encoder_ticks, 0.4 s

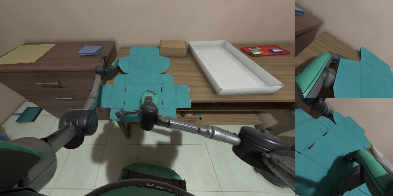R joints 55 18 -81 115 -3 -89 76, 442 79 828, 29 4 -96, 95 14 29, 96, tips 15 -11 123, 21 106 124, 4 107 125, -13 107 122, -28 104 102. L joints 48 12 11 51 71 -43 6, 749 254 868, 43 -86 -29, -89 -45 0, 96, tips 15 12 123, 21 -106 124, 4 -106 125, -13 -107 122, -28 -104 102. Torso joints 223. Base. Head 9 43. Camera 145 14 1266, 61 12 -78, 16 -99 -2
2672,2256,1124,3354,2009,1036,2916,96,15,-11,123,21,106,124,4,107,125,-13,107,122,-28,104,102,2589,2181,2175,2624,2854,1554,2116,96,15,12,123,21,-106,124,4,-106,125,-13,-107,122,-28,-104,102,223,0,0,2048,2156,2535

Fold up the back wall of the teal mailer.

2709,2205,1225,3279,2249,983,2823,96,15,-13,123,21,106,124,4,106,126,-13,107,122,-28,104,102,2592,2182,2175,2618,2855,1554,2113,96,15,12,123,21,-106,124,4,-105,125,-13,-107,122,-28,-104,102,222,0,0,2048,2156,2535
